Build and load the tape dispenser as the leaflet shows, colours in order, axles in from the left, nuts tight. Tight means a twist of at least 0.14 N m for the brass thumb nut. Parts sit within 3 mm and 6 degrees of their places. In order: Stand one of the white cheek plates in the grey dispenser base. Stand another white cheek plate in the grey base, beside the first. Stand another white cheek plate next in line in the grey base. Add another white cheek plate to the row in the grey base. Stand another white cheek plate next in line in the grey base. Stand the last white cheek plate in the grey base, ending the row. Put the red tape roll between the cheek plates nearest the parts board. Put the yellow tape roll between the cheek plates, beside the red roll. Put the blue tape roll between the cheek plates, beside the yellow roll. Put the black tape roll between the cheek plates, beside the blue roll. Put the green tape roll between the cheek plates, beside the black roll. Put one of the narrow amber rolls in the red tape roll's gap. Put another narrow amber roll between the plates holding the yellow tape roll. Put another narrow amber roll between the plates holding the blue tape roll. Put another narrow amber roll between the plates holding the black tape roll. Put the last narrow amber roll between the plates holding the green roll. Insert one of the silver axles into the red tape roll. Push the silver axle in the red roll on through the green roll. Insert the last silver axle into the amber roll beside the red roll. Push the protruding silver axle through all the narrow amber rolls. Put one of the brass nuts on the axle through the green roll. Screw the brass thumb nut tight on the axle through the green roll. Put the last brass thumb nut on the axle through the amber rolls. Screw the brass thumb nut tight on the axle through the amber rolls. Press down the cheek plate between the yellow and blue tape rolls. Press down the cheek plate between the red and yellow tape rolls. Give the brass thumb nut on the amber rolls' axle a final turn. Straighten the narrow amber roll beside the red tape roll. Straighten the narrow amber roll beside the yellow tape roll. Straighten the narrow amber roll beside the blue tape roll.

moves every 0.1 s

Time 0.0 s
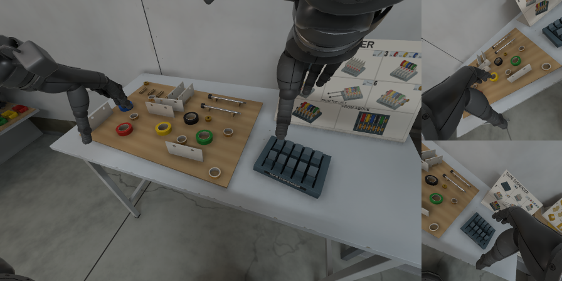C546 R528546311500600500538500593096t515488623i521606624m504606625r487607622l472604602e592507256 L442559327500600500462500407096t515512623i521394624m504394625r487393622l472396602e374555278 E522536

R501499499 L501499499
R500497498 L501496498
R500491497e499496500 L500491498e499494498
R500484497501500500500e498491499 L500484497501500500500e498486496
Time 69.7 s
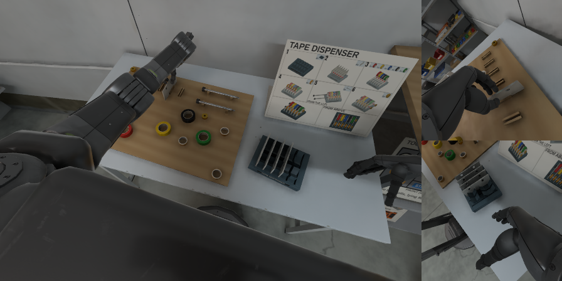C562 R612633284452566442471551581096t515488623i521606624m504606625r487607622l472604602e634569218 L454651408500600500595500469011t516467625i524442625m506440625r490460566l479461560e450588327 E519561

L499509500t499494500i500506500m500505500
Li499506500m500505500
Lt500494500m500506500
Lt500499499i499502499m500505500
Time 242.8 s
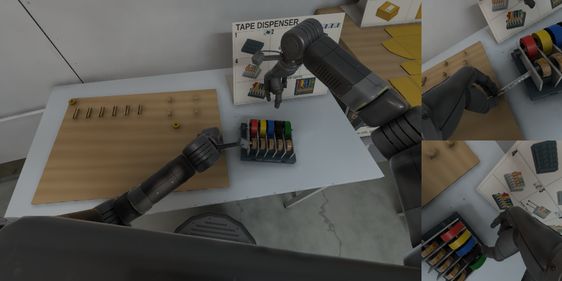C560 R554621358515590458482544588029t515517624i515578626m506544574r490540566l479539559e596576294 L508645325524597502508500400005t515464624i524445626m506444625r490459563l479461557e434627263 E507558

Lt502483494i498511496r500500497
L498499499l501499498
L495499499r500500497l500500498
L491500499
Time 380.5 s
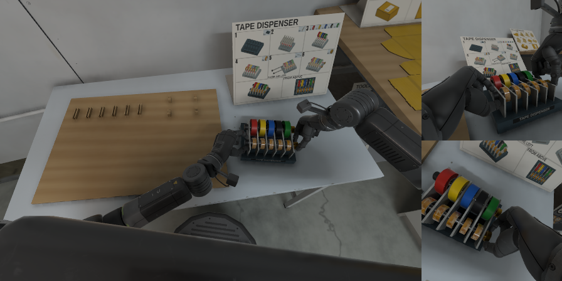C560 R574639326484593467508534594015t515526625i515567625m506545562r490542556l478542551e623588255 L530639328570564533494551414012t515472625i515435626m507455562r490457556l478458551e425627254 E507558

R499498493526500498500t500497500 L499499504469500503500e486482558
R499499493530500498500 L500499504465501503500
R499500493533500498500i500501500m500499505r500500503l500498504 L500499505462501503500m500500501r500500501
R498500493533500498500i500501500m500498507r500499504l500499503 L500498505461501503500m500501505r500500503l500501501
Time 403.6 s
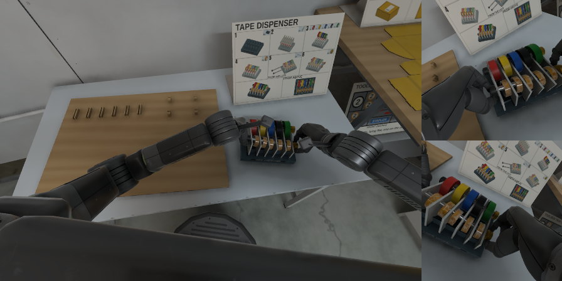C560 R573639325487599505508496600010t516529624i515563625m507545563r490543556l478542551e629585237 L530639329536592484492485401000t515458621i517449622m507455563r490457556l478459551e438615290 E507558

Lt502488496i502513495m500500499r500499499l500499499
Lt502492497i502510496
L499498499t501491497i502512495
L499498498
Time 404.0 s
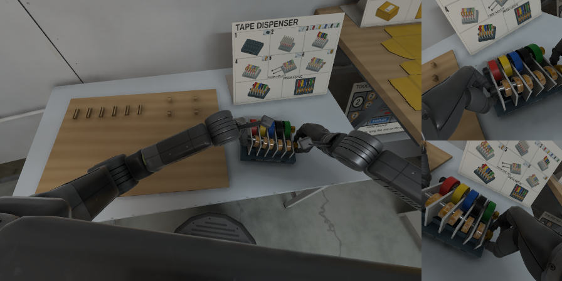C560 R573639325487599505508496600010t516529624i515563625m507545563r490543556l478542551e629585237 L530639329536592483492485401000t515459622i517449623m507455562r490456555l478458550e438615290 E507558

Li502512495m500500501r500501500l500500501
Rt503528489i505474489 L500498499501500500500
L500498499
hold
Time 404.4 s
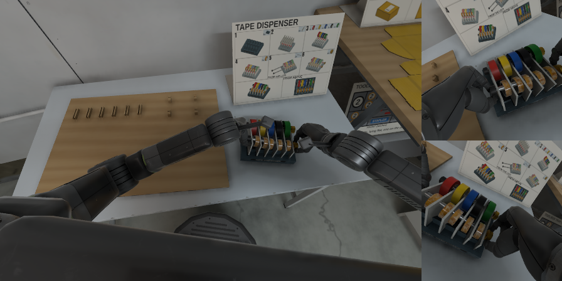C560 R573639325487599505508496600010t516529624i515563625m507545563r490543556l478542551e629585237 L531639328536592484492486401000t515459622i517449623m507455563r490457555l478458551e438615290 E507558

Lt502488495i503514494
Rt502520493i503481493 Lt502490496i502511495
Rt501506499i501494499 Lt500497499i500503499
Rt500499500i500501500 Lt499501500i497499500
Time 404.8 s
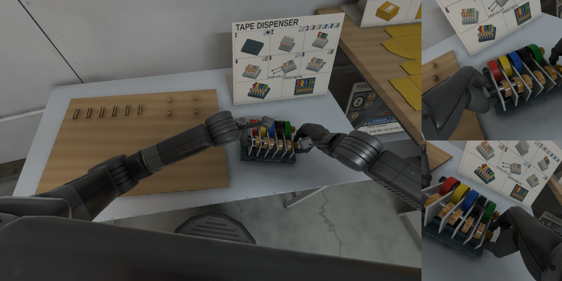C560 R573639325487599505507496600011t515529624i515564626m507545563r490543556l478542551e629585237 L531639328536592484492486401000t515459622i518448624m507455563r490457555l478458551e438615290 E507558

Rt500498500i500501500 Lt500502500i499499500
Rt500498500i500501500 Lt500502500i499499499
Rt500497500i500501500 Lt500503500i499498499
Rt500495500i500505499m500500502r500499502l500499501 Lt500508501i499493500m500500502r500501502l500501501
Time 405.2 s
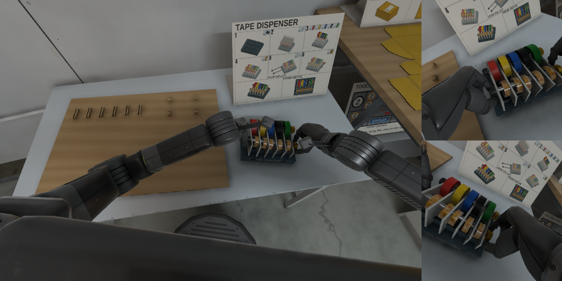C560 R573639325487599505507496600015t515526624i515567626m507545563r490543556l478542551e629585238 L531639328536592484492486401000t514462622i516445623m507454563r490457555l478458551e438615290 E507558

Ri500505499m500498504r500498504l500499504 Lt501517501i499484501m500501503r500501504l500501502
Rm500498507r500497505l500498506 Lt501516502i499483502m500502507r500502507l501502505
Ri500501500m500498508r500499506l501499505 Lt500509501i499490501m499501504l501501503
Rm499500506l500500502 Lm499501507r500501503l501502505
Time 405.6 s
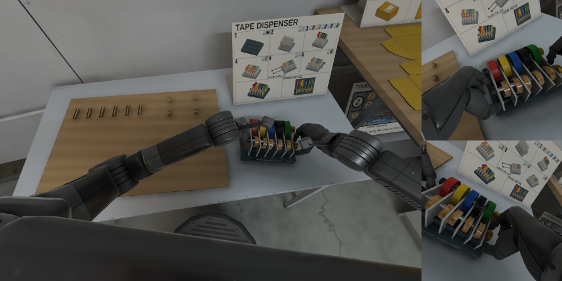C560 R573639325487599505507496600019t515523624i515571625m507543571r490540562l478539557e629585238 L531639328536592484492486401021t515478624i515428625m506456569r490459562l478460555e438615290 E507558

Rm499501504r500500504l500500502 Lr500500502l501501504
Rm500500502l500500502 Lm500500502r500500502
Rm500500502 Lm500500502r500500502
Rr500500501 Lr500500502l500500501
Rl501500501 Lm500500502
hold
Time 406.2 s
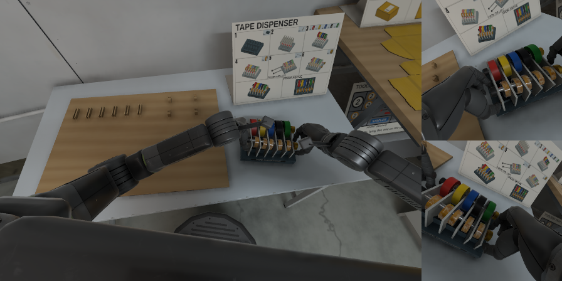C560 R573639325487599505507496600020t515522624i515571625m506543574r490540566l479540559e629585238 L531639328536592484492486401020t515478624i515428625m506457574r490459565l479461559e438615290 E507558

hold
hold
hold
L499500500
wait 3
R499498501496501501500t500499500i500501500 L498497501499500495500
R499498502492501501500 L498495501497499490500
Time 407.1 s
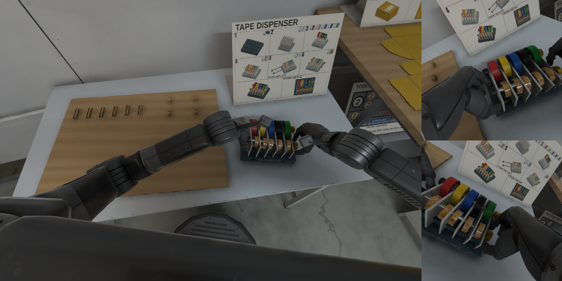C560 R573639325486599502508499600020t515522624i515572625m506543574r490540566l479540559e629585238 L531639329540590483492486401020t515478624i515428625m506457574r490459565l479461559e437615290 E507558

R499498503490500500500 L497493502495497483500
R499498502491500500500 L497491502495496479500
R498498501494500500500 L497491502496496481500
L498493501497497486500
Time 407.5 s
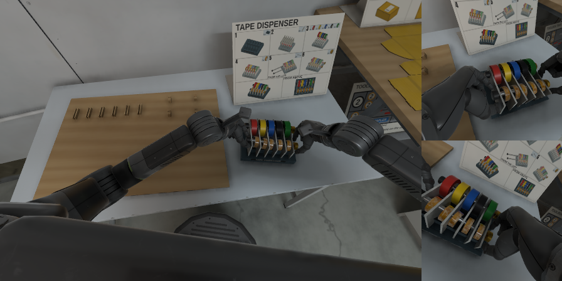C560 R573639325486599491508510599021t515522624i515573625m506543574r490540566l479540559e628585243 L531635329562576480492481402020t515478624i515428625m506457574r490459565l479461559e431618283 E507558

L499496500498499492500
hold
hold
Rt500502500i500498500 Lt500498500i500502500
Rt500504500i500496500 Lt500496500i500504500
